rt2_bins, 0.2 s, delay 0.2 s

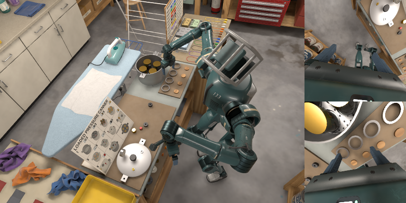R 246 -505 141, 1 0 -100, -90 -44 -1, 86. L 440 289 423, 0 0 -100, 0 -100 0, 110. Base. Camera 527 724 1409, -5 -61 -79, -97 23 -11

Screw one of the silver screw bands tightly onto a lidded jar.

0 129 128 108 128 128 128 55 128 128 128 128 128 128 0 128 128 128
